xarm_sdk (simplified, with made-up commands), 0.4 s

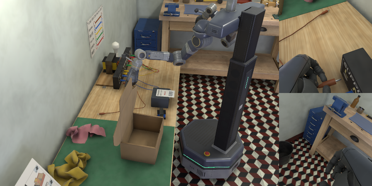R 451 -301 194, 13 17 -98, 78 -62 -1, 9, tips 18 30 107, 18 64 108, 6 43 74, -10 40 66, -22 40 59. L 447 528 30, 46 5 -89, 58 -77 26, 2, tips 18 -34 106, 19 -57 108, 7 -44 66, -10 -42 58, -22 -40 54. Base. Camera -757 1614 1089, 58 -58 -57, -72 -70 -1
right.set_servo_cartesian([450.5, -300.5, 194.2, -179.6, -12.3, 51.5])
right.set_gripper_position(81)
right.move_thumb(17.5, 29.8, 106.7)
right.move_index(17.5, 64.4, 107.8)
right.move_middle(6.3, 43.4, 74.2)
right.move_ring(-9.9, 40.1, 65.9)
right.move_little(-21.9, 39.6, 59.0)
left.set_servo_cartesian([447.4, 528.2, 30.4, 163.7, -22.7, 43.4])
left.set_gripper_position(14)
left.move_thumb(18.1, -34.1, 106.3)
left.move_index(18.6, -57.0, 108.1)
left.move_middle(6.5, -44.4, 66.0)
left.move_ring(-10.1, -41.7, 58.4)
left.move_little(-21.9, -40.4, 53.7)
base.move(0.0, 0.0, 0.0)

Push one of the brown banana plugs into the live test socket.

right.set_servo_cartesian([450.6, -300.3, 194.2, -179.6, -12.3, 51.5])
right.set_gripper_position(82)
right.move_thumb(17.5, 29.7, 106.7)
right.move_index(17.3, 64.4, 107.5)
right.move_middle(6.2, 43.4, 73.9)
right.move_ring(-9.9, 40.0, 65.8)
right.move_little(-21.4, 39.7, 58.6)
left.set_servo_cartesian([458.3, 536.8, 30.3, 163.4, -22.9, 45.3])
left.set_gripper_position(0)
left.move_thumb(18.1, -36.8, 105.0)
left.move_index(19.2, -53.7, 106.5)
left.move_middle(6.5, -44.4, 66.2)
left.move_ring(-10.2, -41.7, 58.3)
left.move_little(-21.5, -40.4, 53.9)
base.move(0.0, -0.1, 0.0)
